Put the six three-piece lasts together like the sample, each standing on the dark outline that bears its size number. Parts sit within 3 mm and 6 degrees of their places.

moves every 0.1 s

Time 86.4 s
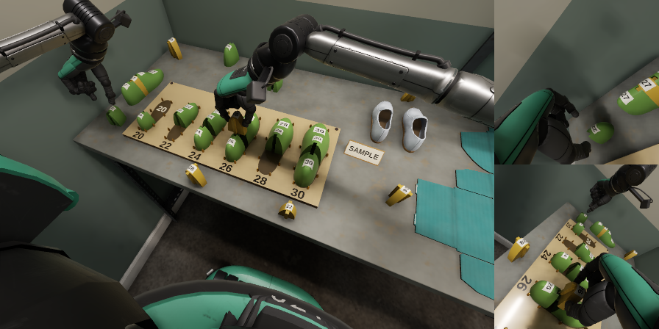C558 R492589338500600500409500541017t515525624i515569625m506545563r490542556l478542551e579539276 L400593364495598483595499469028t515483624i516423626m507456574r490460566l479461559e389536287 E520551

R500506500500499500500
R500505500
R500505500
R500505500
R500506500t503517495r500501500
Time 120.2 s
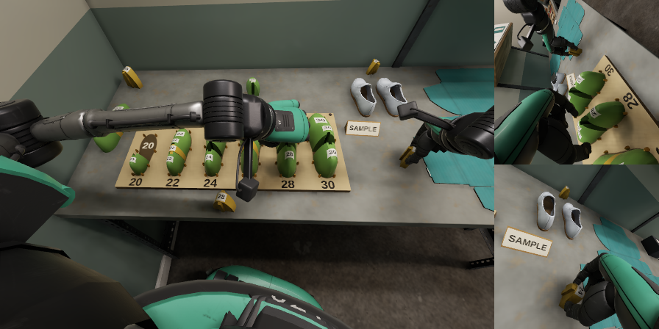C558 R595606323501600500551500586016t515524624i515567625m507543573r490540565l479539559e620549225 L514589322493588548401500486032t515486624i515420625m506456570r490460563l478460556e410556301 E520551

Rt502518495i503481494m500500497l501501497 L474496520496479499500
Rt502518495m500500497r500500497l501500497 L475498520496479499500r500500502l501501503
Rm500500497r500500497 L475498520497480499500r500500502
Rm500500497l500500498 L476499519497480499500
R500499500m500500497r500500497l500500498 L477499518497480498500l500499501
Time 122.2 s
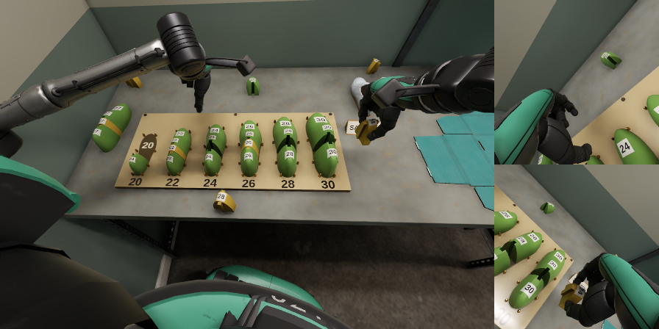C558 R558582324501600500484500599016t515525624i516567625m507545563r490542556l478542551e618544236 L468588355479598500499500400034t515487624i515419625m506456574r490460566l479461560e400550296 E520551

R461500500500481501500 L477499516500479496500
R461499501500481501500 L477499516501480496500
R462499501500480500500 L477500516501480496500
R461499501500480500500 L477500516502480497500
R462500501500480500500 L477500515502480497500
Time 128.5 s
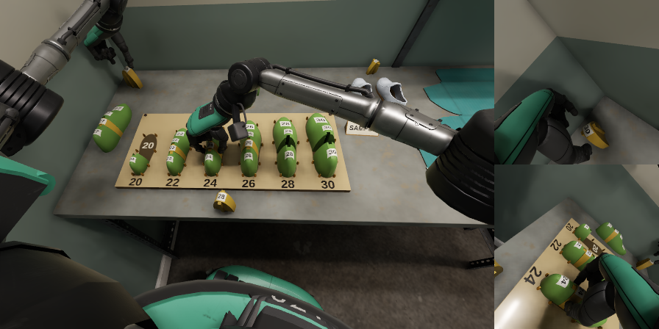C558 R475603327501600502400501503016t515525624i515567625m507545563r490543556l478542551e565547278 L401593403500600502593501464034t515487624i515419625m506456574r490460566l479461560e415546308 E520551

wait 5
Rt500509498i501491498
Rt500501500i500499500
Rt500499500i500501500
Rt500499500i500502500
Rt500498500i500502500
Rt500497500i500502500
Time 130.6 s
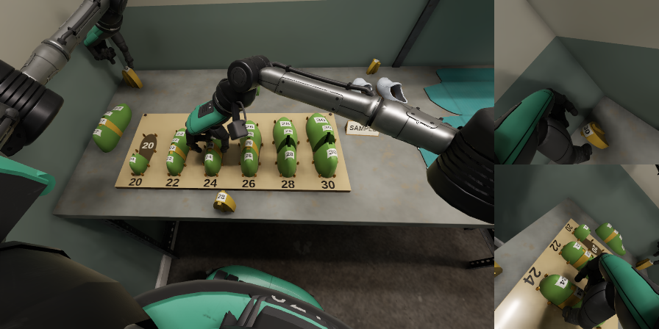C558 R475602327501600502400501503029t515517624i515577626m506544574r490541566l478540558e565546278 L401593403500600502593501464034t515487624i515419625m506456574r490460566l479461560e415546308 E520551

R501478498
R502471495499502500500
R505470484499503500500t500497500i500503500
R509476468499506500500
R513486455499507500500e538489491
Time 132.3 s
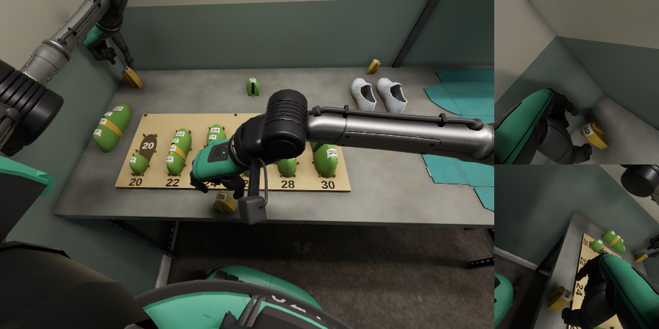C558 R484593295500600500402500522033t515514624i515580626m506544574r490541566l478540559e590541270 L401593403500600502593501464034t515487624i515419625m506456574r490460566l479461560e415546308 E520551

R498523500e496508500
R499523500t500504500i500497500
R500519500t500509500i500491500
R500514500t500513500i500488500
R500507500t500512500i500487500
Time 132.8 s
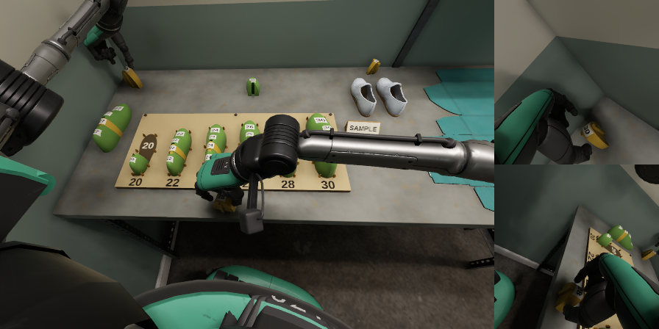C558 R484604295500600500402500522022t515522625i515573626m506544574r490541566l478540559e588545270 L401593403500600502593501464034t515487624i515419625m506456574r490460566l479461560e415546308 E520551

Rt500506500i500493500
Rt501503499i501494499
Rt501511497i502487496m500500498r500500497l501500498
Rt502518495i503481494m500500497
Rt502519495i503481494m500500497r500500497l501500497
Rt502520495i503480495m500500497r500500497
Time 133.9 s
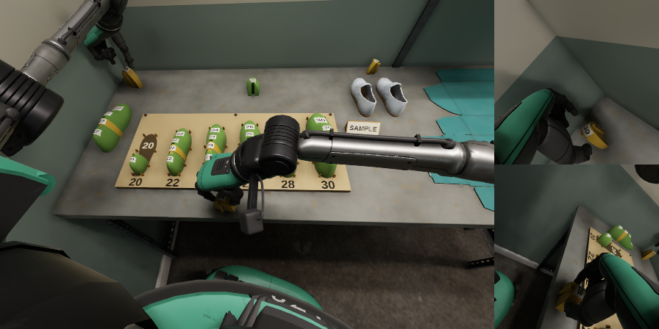C558 R484603295500600500402500522018t515523624i514569625m506544567r490540560l479540554e588545270 L401593403500600502593501464034t515487624i515419625m506456574r490460566l479461560e415546308 E520551

R500469500
R504461504500499500500m500500497r500501498l500501498
R511457510500497500500
R523462519500495499500m500501498r500501498l500501499
R533473528500495500500e516486492
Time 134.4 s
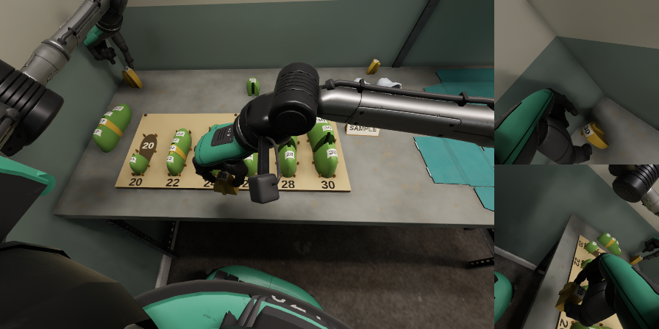C558 R488585299500600500402500519018t515523625i514569625m506544563r490542557l478541552e592537270 L401593403500600502593501464034t515487624i515419625m506456574r490460566l479461560e415546308 E520551

R540485535500495500500
R543493539500494500500
R543498538499494500500
R542500537499495500500
R538501534500495500500
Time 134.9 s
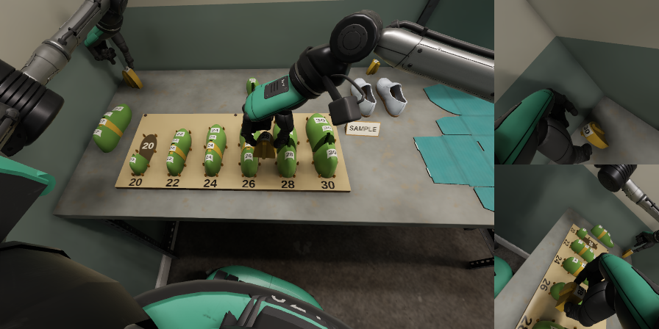C558 R507581315500600500401500510019t515523625i514569625m506545563r490542556l478542551e598537265 L401593403500600502593501464034t515487624i515419625m506456574r490460566l479461560e415546308 E520551

R533503529501496499500e501500500
R526504523501497499500e500499501
R519506517500498499500e499501501
R511506510e498502501
R505504504
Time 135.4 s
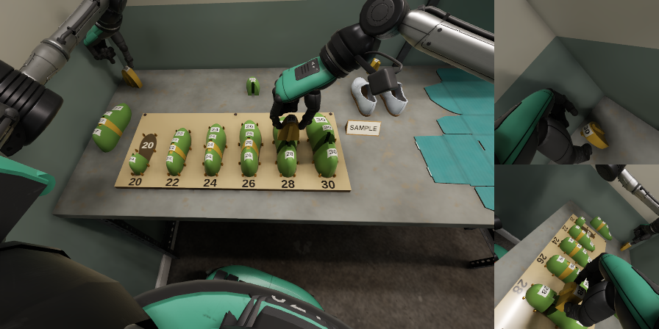C558 R521583327500600500400500505019t515523625i514569625m506545563r490542556l478542551e598538265 L401593403500600502593501464034t515487624i515419625m506456574r490460566l479461560e414546308 E520551

hold
hold
hold
R500500499
R501502499
R501504499
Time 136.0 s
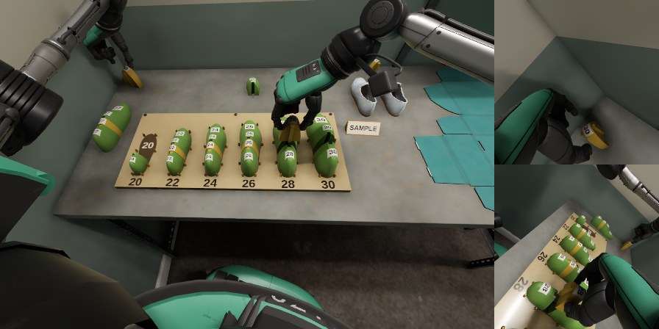C558 R522584327501600500400501505019t515523625i514569625m506545563r490542556l478542551e598538265 L401593403500600502593501464034t515487624i515419625m506456574r490460566l479461560e415546308 E520551

R500506499500501501500
R500506499
R500506500
R500505500
R500506500
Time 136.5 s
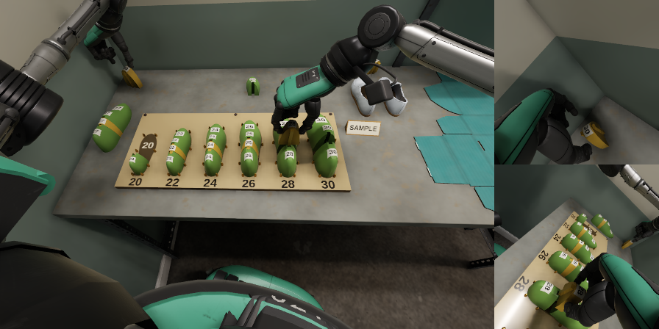C558 R522587327500600500400500505019t515523625i514569625m506545563r490542556l478542551e598540265 L401593403500600502593501464034t515487624i515419625m506456574r490460566l479461560e415546308 E520551

R500505500
R500506500
R500505499
R500506499
R500505500
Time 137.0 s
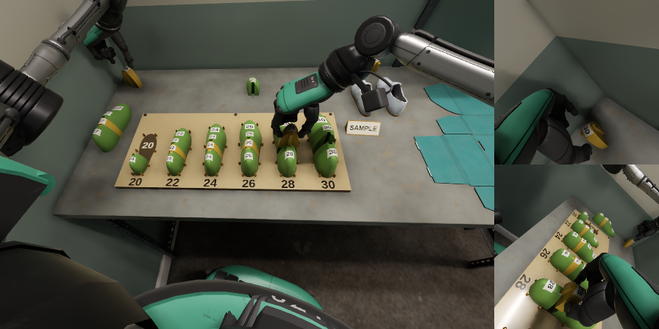C558 R522590327500600500400500505019t515523625i514569625m506545563r490542556l478542551e598541264 L401593403500600502593501464034t515487624i515419625m506456574r490460566l479461560e415546308 E520551

R500506500
R500505500
R500506500
R500505500t501520494r499501500
R500506500
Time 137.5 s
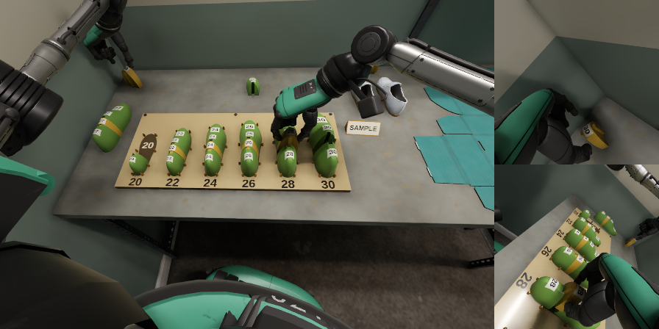C558 R522593327500600500400500505018t515523624i514569625m506545563r490543556l478542551e598543264 L401593403500600502593501464034t515487624i515419625m506456574r490460566l479461560e415546308 E520551

R500505500
R500506500500499500500
R500506500
R500506499
R500505499
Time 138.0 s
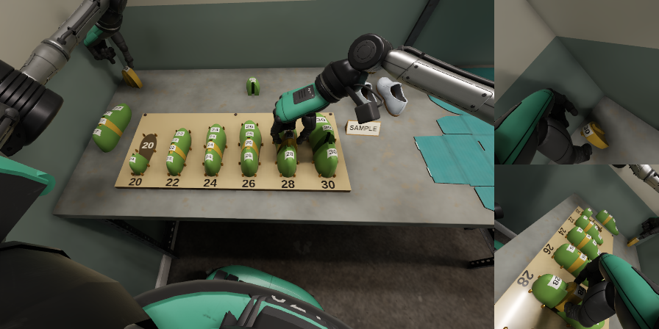C558 R522596327500600500400500505018t515523624i514569625m506545563r489543556l478542551e597544264 L401593403500600502593501464034t515487624i515419625m506456574r490460566l479461560e415546308 E520551

R500505500
R500506500
R500506500
R500506500
R500505500
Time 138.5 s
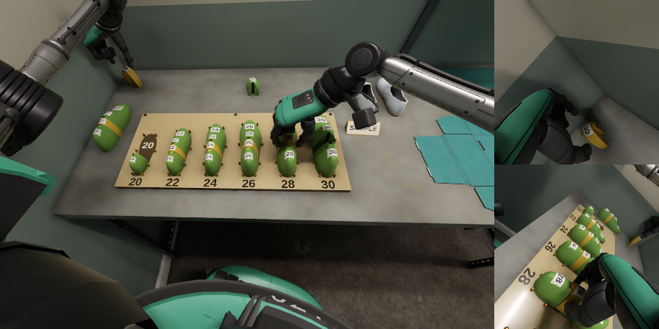C558 R522599327500600500400500504018t515523624i514569625m506545563r489543556l478542551e597545264 L401593403500600502593501464034t515487624i515419625m506456574r490460566l479461560e415546308 E520551

R500506500
R500506500
R500504500
R500502500
hold
hold
R500500500
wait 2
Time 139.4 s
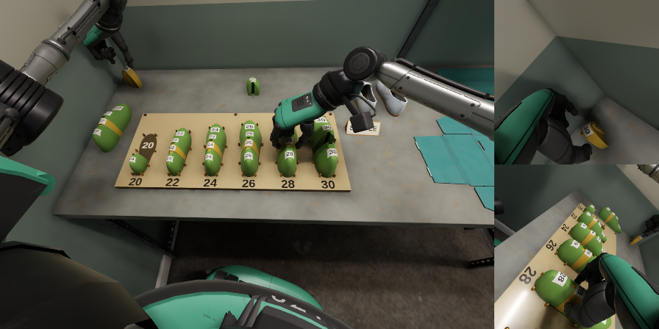C558 R522601327500600500400500505019t515523624i514568625m506545563r489543556l478542551e596546264 L401593403500600502593501464034t515487624i515419625m506456574r490460566l479461560e415546308 E520551

hold
R500500500
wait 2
Rt500520495
Rt500514497i502486497 L500501500
R500501500t500504499i501496499 L500508502499501500500
R500502500t500499500i500501500 L501517504498501499500
R500501500t500499500i500501500 L501522503
R500498500t500498500i500502500 L500522501499500500500t500497500i500503500
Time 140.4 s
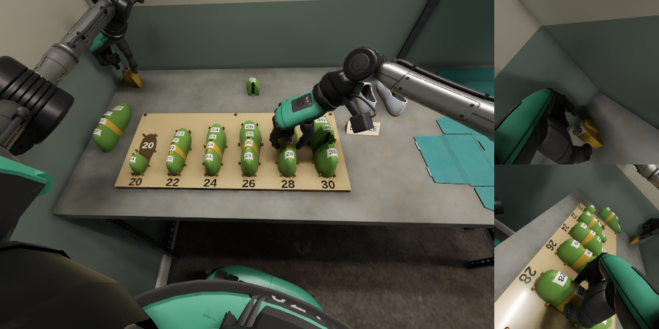C558 R522601327500600500400500504022t514521624i514570626m506545563r489543556l478542551e596546264 L401598404501600500593499463034t515487624i515419625m506456574r490460566l479461560e418547309 E520551

R500490500t500498500i500502500 L499518500t500491500i500509500
R501481499t500494500i500507500m500499502r500499502l500499501 L500513500t500488500i500512500
R502473496500503500500i500507500m500499506r500497503l501498503 Lt500489500i500512500
R505470491500507500500t501499500i501503500r501497504l500499503 L500502499t500494501i500505500
R511474482500512500500t501496500i501505500m500500506r500499506l501499505 Lt500498500i501505499l500500499
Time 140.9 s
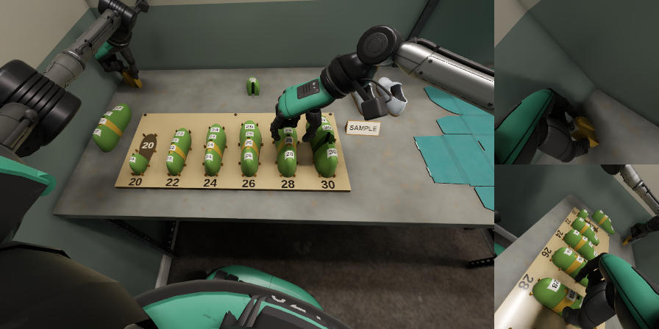C558 R523590325500600500401500511029t515516624i515577626m506544568r490540560l478540554e599543263 L401604404500600500593499463021t515478625i515428626m506456574r490460566l479461560e419549309 E520551

R515483474500516499500t500491500i500509500m500500506 Lt501491498i502512497m500500498r500500497l500500498
R518490469500519499500t500488500i500512500m500500505r500500503l501499504e533488467 Lt501484496i502519495m500500497l501500497
R518492469499519500500r500500502e530488466 Lt501484496i502518495m500500497r500500497
R517494471499517500500r500500502 Lt501481496i502520495m500500497r500500497l501499497
R515496474499515500500m500500501r500500502l500500501 Lm500500497
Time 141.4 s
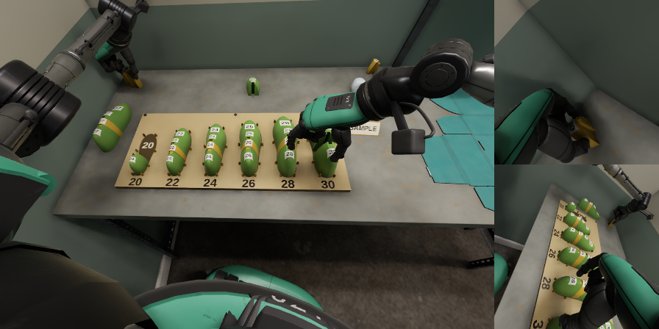C558 R531585311501600500408500540047t515504624i515589626m506544574r490540565l479539559e614538247 L401604404501600500593499463020t515478624i515430625m506456570r490460562l479460556e419549309 E520551

R513497478500512500500 Lm500500497r500500497l500500498
R511497482500509500500 L500499500t501482495m500500497r500499497l500500498
R506498489499505500500 L500492500
L499483500m500500497r500499497l500499498
L499472500
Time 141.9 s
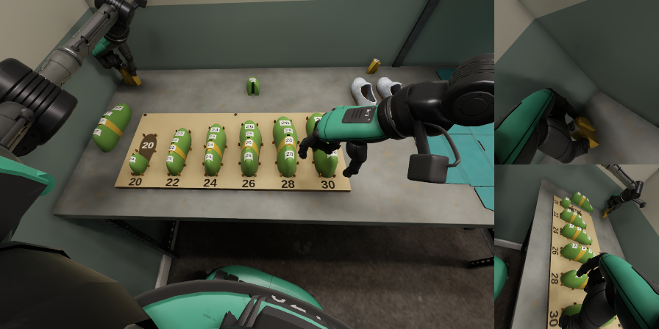C558 R535584304500600500413500550048t515504624i515589626m506544574r490540566l479539559e619536238 L401599404500600500593499463020t515478624i515430625m506456565r490459558l478459553e418548309 E520551

L503464499m500500497r500499498l500499498
L512458495
L522458490
L536467484500501500500m500499499r500499499
L546479480e493502495
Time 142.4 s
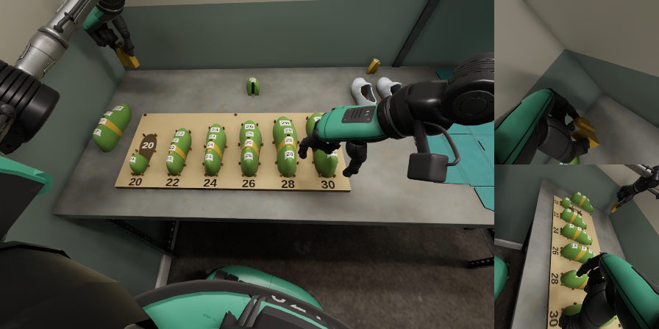C558 R535584304500600500413500550048t515504624i515589626m506544574r490540566l479539559e619536239 L411581400500600500593500462020t515478624i515430625m506455563r490458556l478459551e414545308 E520551

L552491475499502500500e495506495
L552497472e497508495
L549500467499501499500
L546500462499501499500
L542499458499502499500e492506492
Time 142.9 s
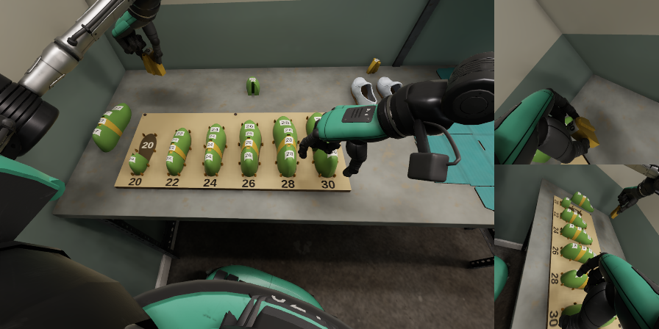C558 R535584304500600500413500550048t515504624i515589626m506544574r490540566l479539559e619536238 L435580384500600500592500460020t515478624i515430625m506455562r490457556l478459551e412549305 E520551

L541499456500502499500e486487495
L538499454500502500500e481468498
L535500451499502500500e483460500
L533501450e488462501
L532500449498502499500e495465503
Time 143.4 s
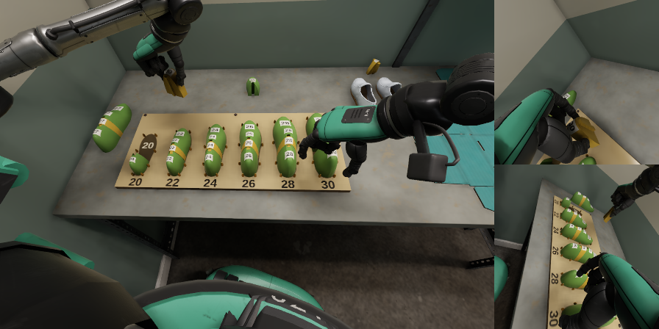C558 R535585304500600500413501550048t515504624i515589626m506544574r490540566l479539559e619536239 L453580360500600501590501457020t515478624i515430625m506455562r490457556l478459551e405537304 E520551

L532500449e500468505
L531500449498502499500e507471507
L531499451e511473509
L529499453e514476510
L525500458499501500500e515481510
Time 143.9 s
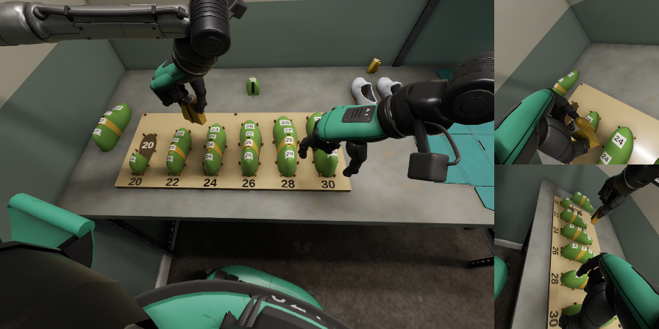C558 R535584304500600500413501550048t515504624i515589626m506544574r490540566l479539559e619536239 L468579336500600500589500455020t515478624i515430625m506455562r490457556l478459551e408522307 E520551

L521500465e515484509
L516500473e516489508
L513500481e513493507
L507501489e508498504
hold
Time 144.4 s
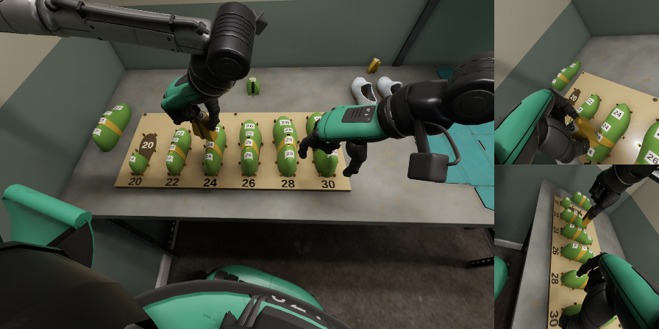C558 R535584304500600500413500550048t515504624i515589626m506544574r490540566l479539559e619536239 L474579326500600500589500454020t515478624i515430625m506455562r490457556l478459551e414518311 E520551

L500499499
hold
hold
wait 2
B502495503
B504487507
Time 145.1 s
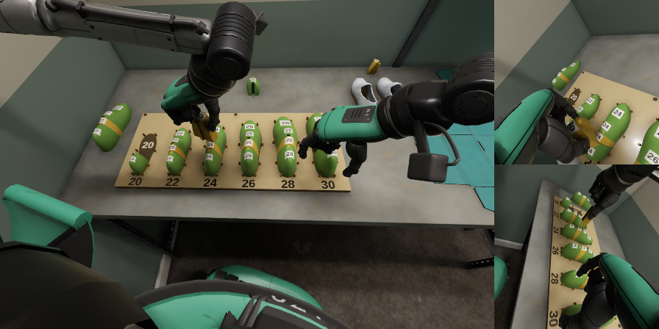C558 R535584304501600500413501550048t515504624i515589626m506544574r490540566l479539559e619536238 L474579326501600500589499454020t515478624i515430625m506455562r490457556l478459551e415518311 E520551

R502500500 B507478512
B510470517
B514461522
B517454526
B519447529
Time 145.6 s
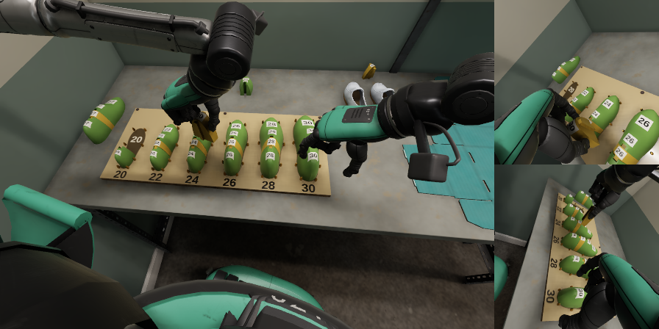C558 R535584305501600500413501550048t515504624i515589626m506544574r490540566l479539559e620536239 L474579326500600500589499454020t515478624i515430625m506455562r490457556l478459551e414518311 E520551

B521441533
Lt500481495 B523436536
B525433538
B526430539
B526428540
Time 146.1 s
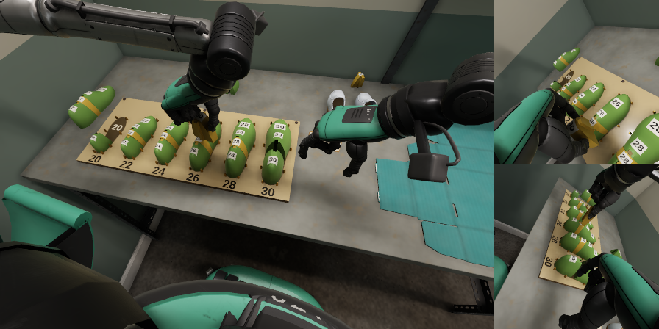C558 R535584305500600500413501550048t515504624i515589626m506544574r490540566l479539559e616536237 L474579326500600500589500454020t514478624i515430625m506455562r490457556l478459551e412518312 E520551

B526428541
B526429540
B526431539
B524434537
B523439535
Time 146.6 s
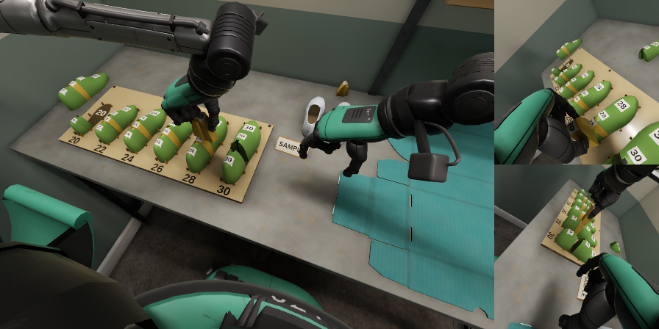C558 R535585304500600500413500550048t515504624i515589626m506544574r490540566l479539559e616536237 L474579326500600500589500454020t514478624i515430625m506455562r490457556l478459551e411518312 E520551

B520444531
B518450528
B515457524
B513465520
B509473515
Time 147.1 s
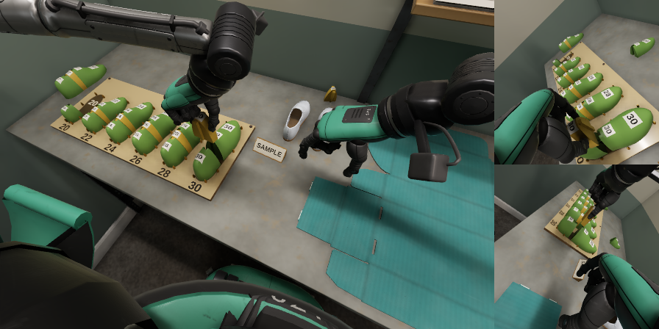C558 R535585304500600500413500550048t515504624i515589626m506544574r490540566l479539559e617536238 L474579326500600500589500454020t514478624i515430625m506455562r490457556l478459551e412518311 E520551

B506482510
B503491505
hold
hold
hold
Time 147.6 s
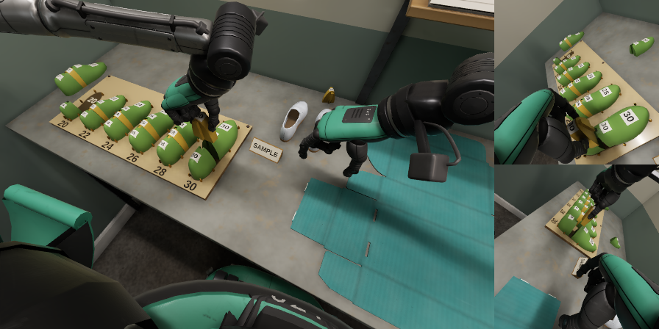C558 R535584304500600500413501550048t515504624i515589626m506544574r490540566l479539559e619536238 L474579326500600500589500454020t514478624i515430625m506455562r490457556l478459551e414518311 E520551

hold
hold
L495501498
L490502497e492498495
L489505497e493496495
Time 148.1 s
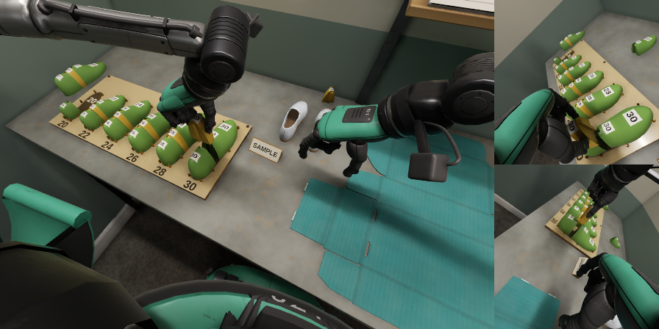C558 R535584304500600500413500550048t515504624i515589626m506544574r490540566l479539559e619536238 L472580325500600500589500454020t514478624i515430625m506455562r490457556l478459551e412518310 E520551

L493506499t502481495e496496497
L497504499e497496498
hold
hold
hold
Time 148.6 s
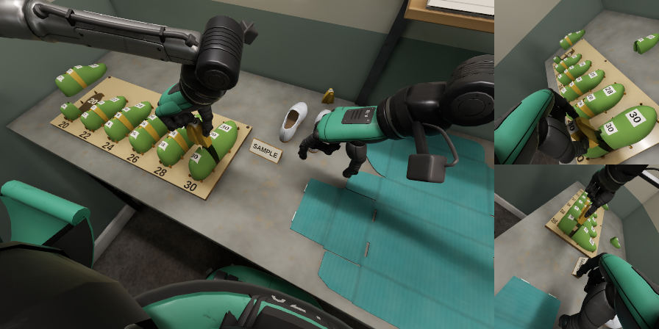C558 R535585305500600500413501550048t515504624i515589626m506544574r490540566l479539559e619536239 L471582325500600499589499454020t514478624i515430625m506455562r490457556l478459551e411517309 E520551

hold
L501500501
L503500501499500501500
L504501501e506493503
L504503501e506492503
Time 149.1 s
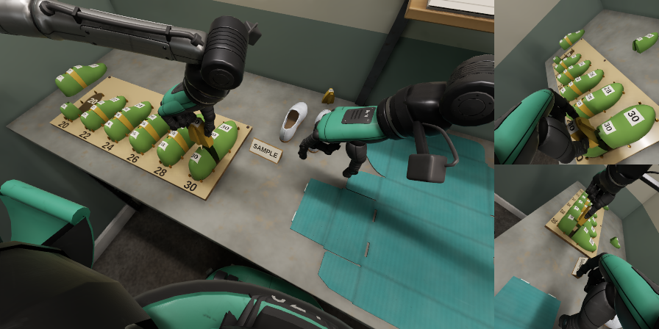C558 R535585305500600500413501550048t515504624i515589626m506544574r490540566l479539559e619536239 L472583325499600499589500454020t514478624i515430625m506455562r490457556l478459551e413516310 E520551

L502505500e505495502
L501506499
L500504500
L499506500
L499506500
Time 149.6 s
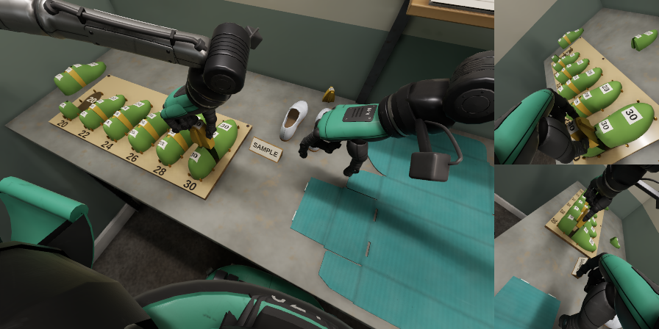C558 R535584304500600500413500550048t515504624i515589626m506544574r490540566l479539559e619536238 L472585325499600499589500454020t514478624i515430625m506455562r490457556l478459551e414514310 E520551

L500506500
L500506500
L500506500
L500505500
L500506500
